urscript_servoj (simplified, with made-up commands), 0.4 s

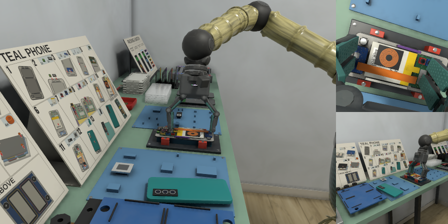R joints 115 17 78 109 -60 -61 -27, 565 201 43, -11 30 -95, 93 36 0, 103. Torso joints 441. Camera 309 859 338, 42 -84 -34, -89 -46 4
servoj([2.0124, 0.2950, 1.3528, 1.8997, -1.0429, -1.0706, -0.4671])
rq_move(20)
set_torso([0.441])

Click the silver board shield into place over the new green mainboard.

servoj([1.9967, 0.2716, 1.3807, 1.8485, -1.0136, -1.0588, -0.4896])
